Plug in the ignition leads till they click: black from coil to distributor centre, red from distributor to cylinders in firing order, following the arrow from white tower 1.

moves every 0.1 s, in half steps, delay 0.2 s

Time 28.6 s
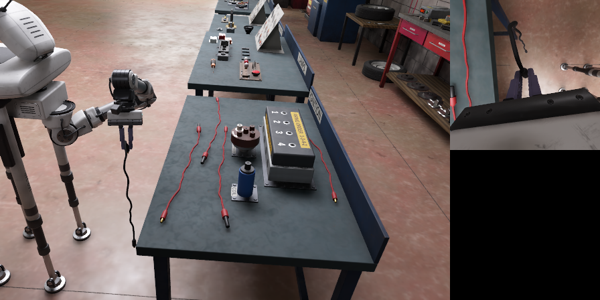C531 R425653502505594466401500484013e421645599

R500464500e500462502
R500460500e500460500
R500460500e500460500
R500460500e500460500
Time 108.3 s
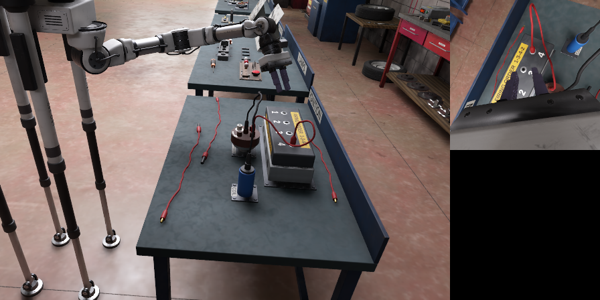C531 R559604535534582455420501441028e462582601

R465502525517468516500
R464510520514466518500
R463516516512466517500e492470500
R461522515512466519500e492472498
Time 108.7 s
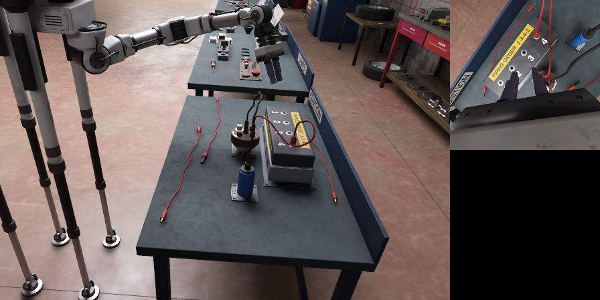C531 R552601542532591474435501424028e459573602

R460524513512466519500
R460526511510466519500
R459528509507466520500
R459528509505464520500
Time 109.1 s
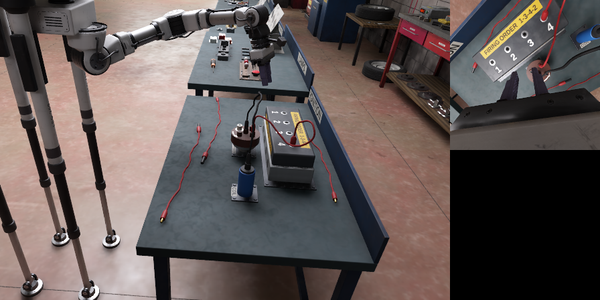C531 R544605545525596489456501410028e458568602

R457528508505464520500
R457528508503466521500e498496501
R457528506503466521500e500494498
R457528506501466521500
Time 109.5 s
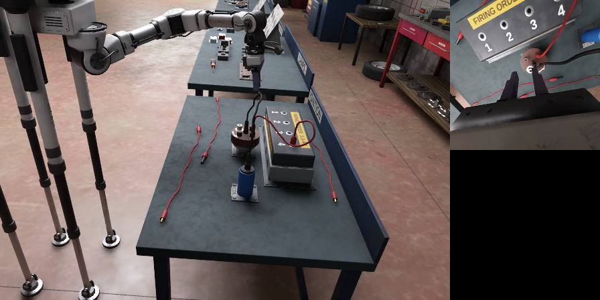C531 R535612547511599499484501401028e457567602

R458528504499466520500
R457528506497466522500
R458526504497466522500
R458526502497466522500
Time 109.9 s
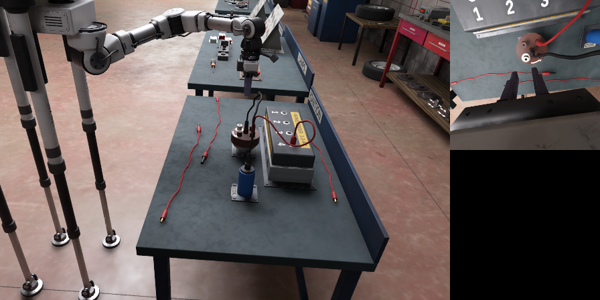C531 R527617548498600500505500400028e457567603

R458526502495464521500e490512516
R458528502493464519500
R460526503493466519500
R461526501491466519500
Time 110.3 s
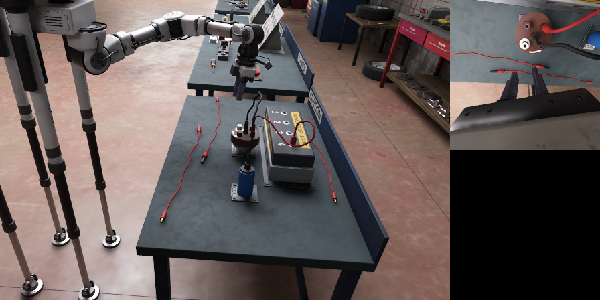C531 R518622549484599495530500405028e456570606

R461528499489466518500
R462530497488466518500
R464532495488466518500e472528532
R466534494486464515500
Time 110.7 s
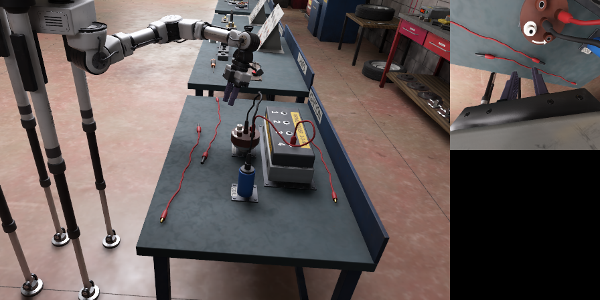C531 R510628549474595484553500415028e452575611

R469536492486464515500
R469538491484466515500
R472542489485466513500
R475546486485464511500
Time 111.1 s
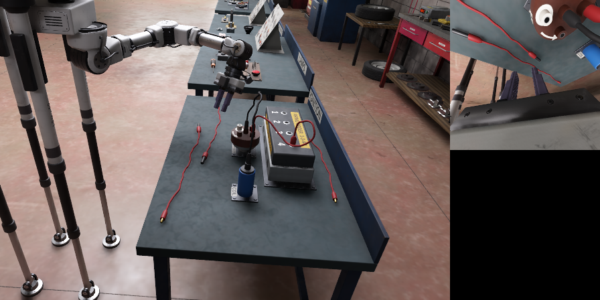C531 R502635548470589467573500432028e446582618

R478550482483464510500e460544527
R480554479481464510500
R483558477482466508500
R488560474484466506500
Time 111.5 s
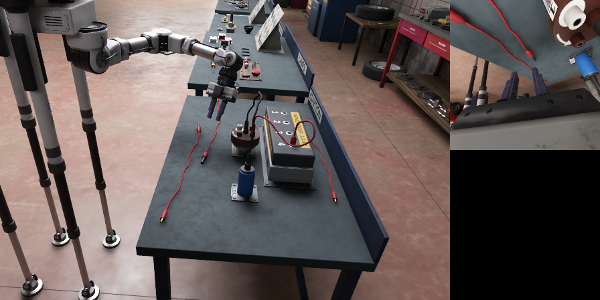C531 R497644545473582450588500452028e438592624

R490558475485468504500
R493548480487476503500
R495534486491482502500
R498516491
